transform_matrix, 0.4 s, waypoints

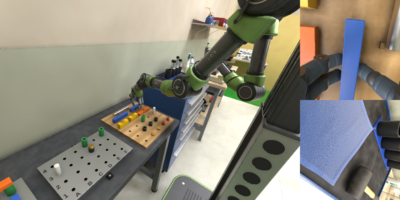R 382 -396 1094, 65 -37 -67, 58 -34 74, 126, tips 0 -75 146, 12 74 147, -12 74 147. L 623 4 897, 0 0 -100, 100 0 0, 15, tips 0 16 145, 12 -16 147, -12 -16 147. Base. Camera 80 728 1439, 45 -76 -47, -82 -56 11
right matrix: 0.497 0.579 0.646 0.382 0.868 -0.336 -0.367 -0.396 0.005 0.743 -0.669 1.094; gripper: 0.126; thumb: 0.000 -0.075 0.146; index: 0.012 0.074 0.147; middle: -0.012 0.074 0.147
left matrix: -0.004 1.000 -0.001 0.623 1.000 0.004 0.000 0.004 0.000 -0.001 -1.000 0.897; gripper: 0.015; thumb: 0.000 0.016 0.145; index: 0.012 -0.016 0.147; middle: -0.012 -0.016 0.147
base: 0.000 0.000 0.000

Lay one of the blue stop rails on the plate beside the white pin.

right matrix: 0.497 0.578 0.647 0.382 0.868 -0.335 -0.368 -0.396 0.004 0.744 -0.668 1.094
left matrix: -0.100 0.995 0.000 0.623 0.995 0.100 0.001 0.013 0.001 0.000 -1.000 0.962; gripper: 0.000; thumb: 0.000 0.000 0.139; index: 0.012 -0.003 0.142; middle: -0.012 -0.004 0.142
